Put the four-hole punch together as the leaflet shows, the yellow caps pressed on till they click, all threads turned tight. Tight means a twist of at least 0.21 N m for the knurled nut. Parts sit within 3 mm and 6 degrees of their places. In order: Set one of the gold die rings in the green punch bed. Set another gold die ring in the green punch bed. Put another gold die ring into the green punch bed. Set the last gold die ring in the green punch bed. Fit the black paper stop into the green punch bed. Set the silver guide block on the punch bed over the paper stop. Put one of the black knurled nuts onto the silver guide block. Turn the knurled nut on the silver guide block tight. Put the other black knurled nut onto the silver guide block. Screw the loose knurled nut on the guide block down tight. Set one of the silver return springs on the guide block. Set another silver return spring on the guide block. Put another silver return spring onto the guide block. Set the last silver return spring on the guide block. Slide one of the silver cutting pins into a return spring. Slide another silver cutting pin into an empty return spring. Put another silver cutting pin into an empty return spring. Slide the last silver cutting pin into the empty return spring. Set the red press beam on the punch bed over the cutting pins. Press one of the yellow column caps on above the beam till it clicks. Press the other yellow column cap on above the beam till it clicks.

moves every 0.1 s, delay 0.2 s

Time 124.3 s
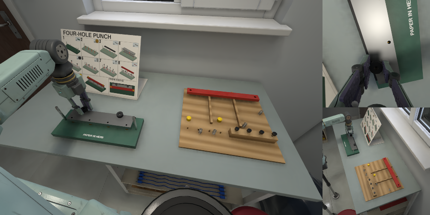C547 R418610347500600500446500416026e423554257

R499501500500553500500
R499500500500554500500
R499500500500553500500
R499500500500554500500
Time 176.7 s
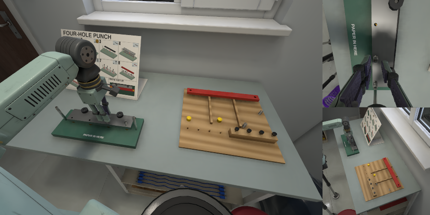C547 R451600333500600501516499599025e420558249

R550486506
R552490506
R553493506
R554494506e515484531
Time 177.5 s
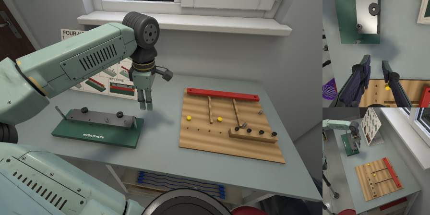C547 R493592338499600500516500599025e432543273

R553499506
R554499506
R553499506e531499538
R553500506e533507541
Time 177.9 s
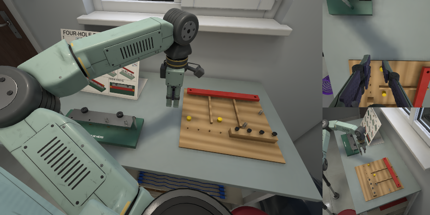C547 R517592341499600500516500599025e443542292

R554501507e537503537
R553501506
R553500506
R553501507
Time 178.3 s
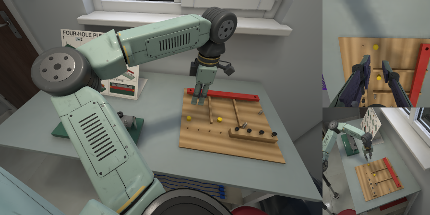C547 R541592343499600500516500599025e459543308

R554502507e547511530
R553503506e546515527
R554505506
R553505506
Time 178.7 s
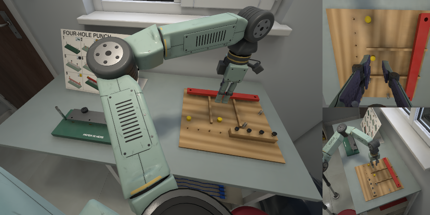C547 R565592346499600500516501599025e480545319

R553506506
R552508507
R551510507
R552514507
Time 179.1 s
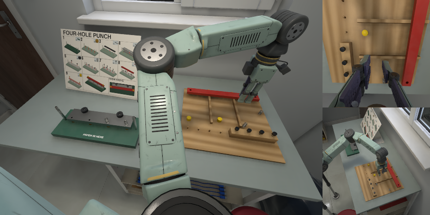C547 R588595349499600500516501599025e502547325

R550518507
R543525506
R535530505
R521529504500500499500
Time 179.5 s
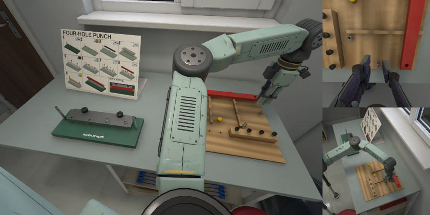C547 R611605351499600500516501599025e524552325

R507522502
R500511502
hold
hold
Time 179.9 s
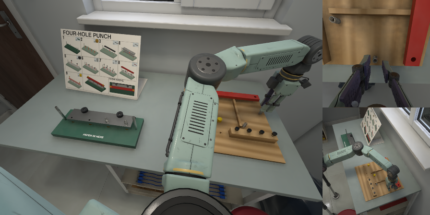C547 R615612352500600499516501599025e529557326

R499500500
hold
hold
R500505499
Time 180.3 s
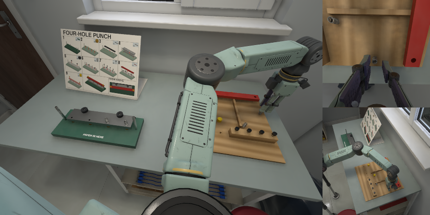C547 R615612352500600500516500599025e528557326

R499510498
R499512498
R499510499
R500507499501500500500
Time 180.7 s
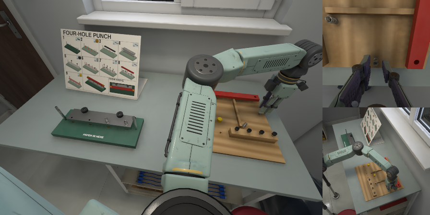C547 R615616351500600500516500599025e528559326

R500503500
R500501500
hold
R501500500500500500484
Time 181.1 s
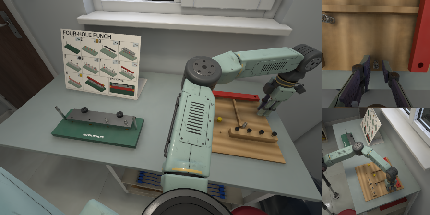C547 R614618351500600500516500599025e527559327

hold
R500500500
hold
hold
R500500500500500500497
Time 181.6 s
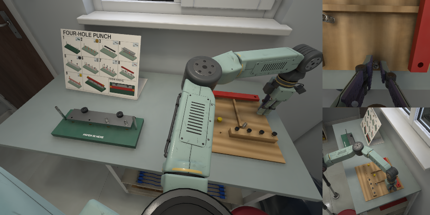C547 R615618351500600500516500599010e527559327

hold
hold
hold
hold
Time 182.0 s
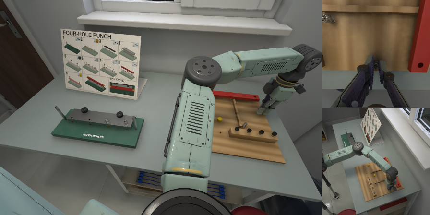C547 R614618351500600500516500599010e527559327

R498490500
R494480499
R479474498
R463474497
R454479497
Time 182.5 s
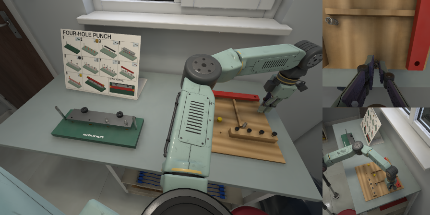C547 R612612350500600501516499599010e523555326

R448485496
R447489496
R446492496
R445494496
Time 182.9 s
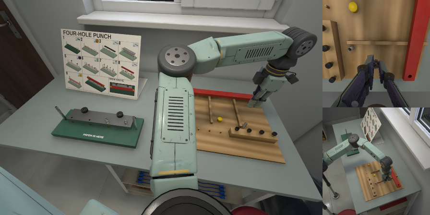C547 R589603349501600501516499599010e501550326

R446495495
R445496495
R444497495
R444497496
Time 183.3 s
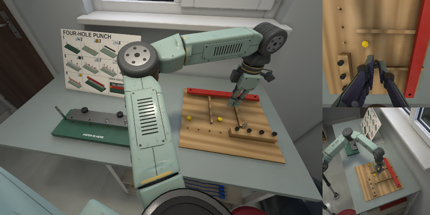C547 R565601347501600501516499599010e479548320

R445498496
R445499495
R444500495
R444500495
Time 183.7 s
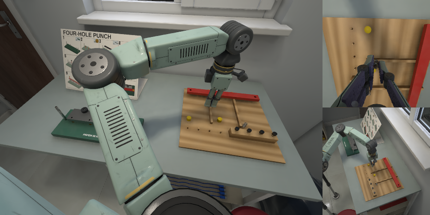C547 R544600345500600501516499599010e458550310

R445500496
R446500496
R445500496
R446500495
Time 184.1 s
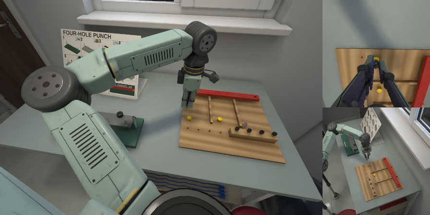C547 R517600343500600501516499599010e441553296

R446500495e475501461
R445500496499500501500e479494459
R446500496e483496462
R445501495
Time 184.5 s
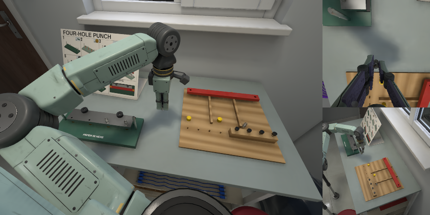C547 R496599341500600501516499599010e430555279

R447501495
R446501496e491495465
R445501496e494491467
R445501495e494499471
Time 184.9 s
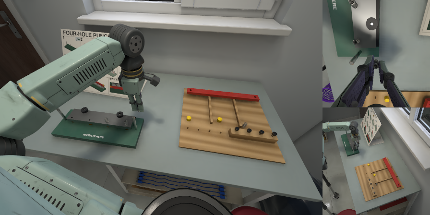C547 R473600339500600500516500599010e424556263

R447502496
R445504496
R447505496
R449508496
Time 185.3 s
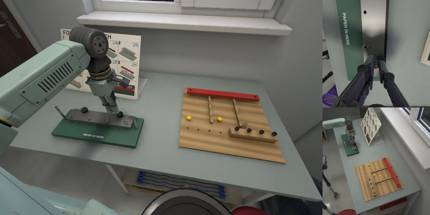C547 R449600337500600500516500599010e421557252

R456510496e500494487
R471513498e501491491
R486512499e500498496
R496509500
